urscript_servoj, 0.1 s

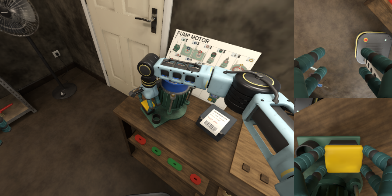R joints 83 16 -91 75 85 -85 31, 521 -39 64, 0 0 -100, 88 47 0, 56, tips 18 -35 130, 19 38 131, -19 37 131, -19 -35 131. L joints 129 102 -101 128 -78 116 -60, 303 401 241, 0 0 -100, 0 -100 0, 56, tips 19 36 131, 19 -36 131, -19 -37 131, -19 36 131. Torso joints 617. Base. Head -4 49. Camera 131 -4 554, 66 -5 -75, -7 -100 0
servoj([1.4566, 0.2805, -1.5961, 1.3047, 1.4812, -1.4872, 0.5410]) # right
rq_move(126) # right
set_thumb([0.018, -0.035, 0.130]) # right
set_index([0.019, 0.038, 0.131]) # right
set_middle([-0.019, 0.037, 0.131]) # right
set_ring([-0.019, -0.035, 0.131]) # right
servoj([2.2500, 1.7759, -1.7576, 2.2347, -1.3666, 2.0217, -1.0489]) # left
rq_move(127) # left
set_thumb([0.019, 0.036, 0.131]) # left
set_index([0.019, -0.036, 0.131]) # left
set_middle([-0.019, -0.037, 0.131]) # left
set_ring([-0.019, 0.036, 0.131]) # left
set_torso([0.617])
set_base([0.000, 0.000, 0.0000])
set_head([-0.0688, 0.8495])

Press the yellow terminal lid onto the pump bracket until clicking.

servoj([1.4408, 0.2804, -1.6055, 1.3066, 1.4628, -1.4673, 0.5385]) # right
rq_move(160) # right
set_thumb([0.018, -0.014, 0.126]) # right
set_index([0.019, 0.003, 0.121]) # right
set_middle([-0.019, 0.002, 0.121]) # right
set_ring([-0.019, -0.003, 0.121]) # right
set_index([0.019, -0.037, 0.131]) # left
set_base([0.000, 0.000, 0.0007])
set_head([-0.0707, 0.8491])
